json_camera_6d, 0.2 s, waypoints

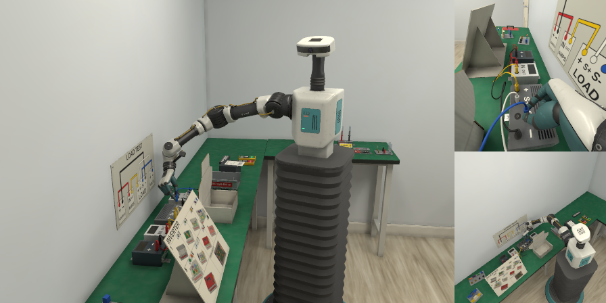R -247 216 2007, 45 89 -3, -55 25 -79, 0, tips 14 36 125, 16 57 126, 7 45 63, -10 43 56, -22 42 51. Base. Camera 920, -1 -96 -30
{"arm": {"position": [-0.247, 0.216, 2.007], "rotation": [0.702, -0.371, -0.608, -0.552, 0.254, -0.794], "gripper": 0.000, "thumb": [0.014, 0.036, 0.125], "index": [0.016, 0.057, 0.126], "middle": [0.007, 0.045, 0.063], "ring": [-0.010, 0.043, 0.056], "little": [-0.022, 0.042, 0.051]}, "base": [0.000, 0.000, 0.000]}

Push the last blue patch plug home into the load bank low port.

{"arm": {"position": [-0.243, 0.218, 2.004], "rotation": [0.699, -0.380, -0.606, -0.552, 0.252, -0.795], "gripper": 0.000, "thumb": [0.016, 0.047, 0.122], "index": [0.018, 0.046, 0.123], "middle": [0.007, 0.045, 0.064], "ring": [-0.010, 0.043, 0.056], "little": [-0.021, 0.042, 0.052]}, "base": [0.000, 0.000, 0.001]}
